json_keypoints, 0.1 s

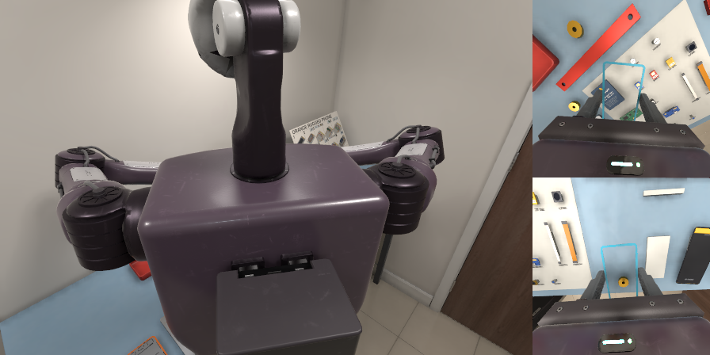R 448 -218 90, 0 0 -100, 62 -78 0, 60. L 417 116 92, 0 0 -100, -15 -99 0, 68. Base. Camera -281 41 774, 85 -13 -51, -16 -99 -1
{"right": {"points": [448.5, -218.1, 209.9, 423.6, -186.8, 90.0, 473.2, -249.3, 89.9]}, "left": {"points": [417.1, 115.4, 211.7, 410.3, 72.4, 91.5, 423.5, 159.2, 91.8]}, "base": [0.0, 0.0, 0.000]}

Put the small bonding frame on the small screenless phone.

{"right": {"points": [448.5, -218.3, 209.9, 424.7, -188.3, 90.0, 472.2, -248.0, 89.9]}, "left": {"points": [414.3, 72.5, 211.6, 412.4, 29.7, 91.8, 417.5, 114.0, 91.4]}}
